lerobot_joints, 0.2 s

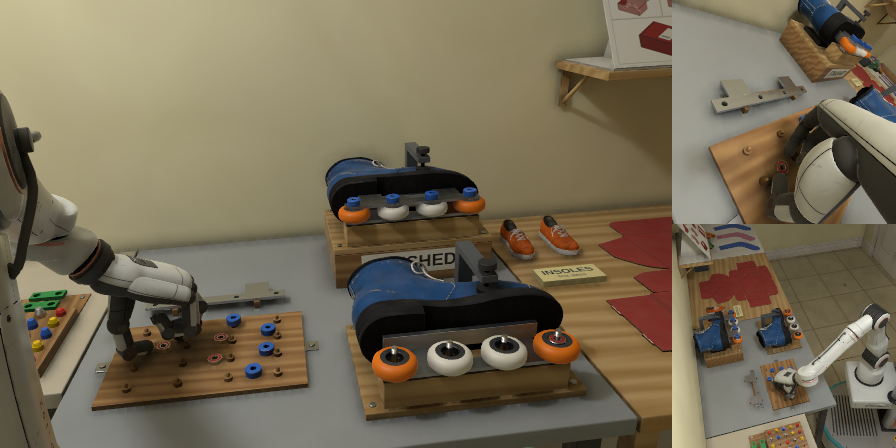R joints -34 11 110 -62 68 82, 567 196 9, 0 0 -100, 74 -67 0, 17, tips 24 39 155, 25 93 156, 9 62 106, -14 57 94, -30 55 85. Torso joints 318. Base. Camera -110 -239 516, 90 20 -38, 19 -98 -5
{"j1.pos": -34.3, "j2.pos": 10.8, "j3.pos": 110.2, "j4.pos": -62.3, "j5.pos": 67.9, "j6.pos": 81.5, "grip.pos": 12, "thumb_x.pos": 24.1, "thumb_y.pos": 39.5, "thumb_z.pos": 154.6, "index_x.pos": 24.6, "index_y.pos": 93.0, "index_z.pos": 156.1, "middle_x.pos": 9.1, "middle_y.pos": 61.6, "middle_z.pos": 105.5, "ring_x.pos": -14.1, "ring_y.pos": 57.5, "ring_z.pos": 93.9, "little_x.pos": -30.2, "little_y.pos": 55.5, "little_z.pos": 84.6, "t1.pos": 318.0, "forward.pos": 0.0, "left.pos": 0.0, "turn_left.pos": 0.0}

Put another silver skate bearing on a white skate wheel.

{"j1.pos": -34.3, "j2.pos": 10.8, "j3.pos": 110.2, "j4.pos": -62.3, "j5.pos": 68.0, "j6.pos": 81.5, "grip.pos": 8, "thumb_x.pos": 24.1, "thumb_y.pos": 44.5, "thumb_z.pos": 154.6, "index_x.pos": 24.6, "index_y.pos": 89.0, "index_z.pos": 156.1, "middle_x.pos": 8.3, "middle_y.pos": 61.6, "middle_z.pos": 105.3, "ring_x.pos": -14.1, "ring_y.pos": 57.8, "ring_z.pos": 93.5, "little_x.pos": -29.9, "little_y.pos": 55.0, "little_z.pos": 84.0, "t1.pos": 318.0, "forward.pos": 0.0, "left.pos": 0.0, "turn_left.pos": 0.0}
